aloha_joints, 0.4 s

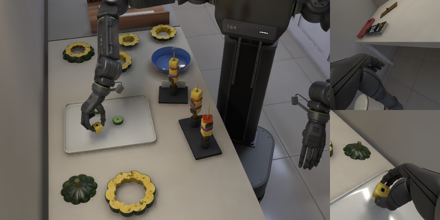R joints 80 70 -102 92 47 -43 90, 577 -422 864, 18 23 -96, 78 -63 0, 26, tips 13 19 104, 20 58 105, 5 58 105, -8 34 51, -17 33 46. L joints 52 66 -65 119 42 -66 57, 502 259 887, 0 0 -100, -100 0 0, 81, tips 13 10 103, 18 -89 104, 3 -90 105, -11 -90 102, -24 -88 86. Torso joints 705. Base. Camera 1397 91 1850, -68 -22 -70, -31 95 0
[0.902, 1.144, -1.128, 2.079, 0.725, -1.154, 1.002, 1.00, 0.013, 0.010, 0.103, 0.018, -0.089, 0.104, 0.003, -0.090, 0.105, -0.011, -0.090, 0.102, -0.024, -0.088, 0.086, 1.404, 1.222, -1.782, 1.605, 0.828, -0.753, 1.573, 0.32, 0.013, 0.019, 0.104, 0.020, 0.058, 0.105, 0.005, 0.058, 0.105, -0.008, 0.034, 0.051, -0.017, 0.033, 0.046, 0.705, 0.000, 0.000, 0.000]

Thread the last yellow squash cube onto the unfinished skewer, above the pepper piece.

[0.902, 1.144, -1.128, 2.079, 0.725, -1.154, 1.002, 1.00, 0.013, 0.010, 0.103, 0.018, -0.089, 0.104, 0.003, -0.090, 0.105, -0.011, -0.090, 0.102, -0.024, -0.088, 0.086, 1.526, 1.217, -1.786, 1.869, 0.889, -0.847, 1.463, 0.14, 0.014, 0.037, 0.100, 0.019, 0.048, 0.103, 0.004, 0.049, 0.102, -0.009, 0.034, 0.048, -0.017, 0.034, 0.043, 0.705, 0.000, 0.000, 0.000]
